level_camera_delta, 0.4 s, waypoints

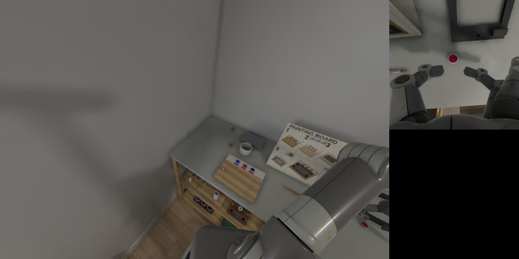R 827 752 176, 2 100 -2, 71 -3 -70, 42, tips 0 -34 157, 30 124 157, 0 31 160, -30 123 158. Base. Camera 808, 0 68 73, 100 0 0

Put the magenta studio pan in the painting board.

R504550504499500499499t500500500i500499500m500500500r500501499 B500500500
